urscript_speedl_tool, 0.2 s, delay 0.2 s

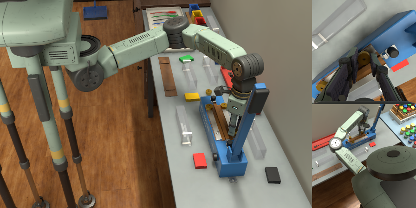R 264 821 829, 0 100 0, -53 0 -85, 23. Base. Camera 921, 0 66 76, 100 -1 0

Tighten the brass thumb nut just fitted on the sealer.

speedl(in_tool([0.000, 0.000, 0.000, 0.00, 0.00, 0.00]), a=5)
rq_move(185)
set_base([0.000, 0.000, 0.00])
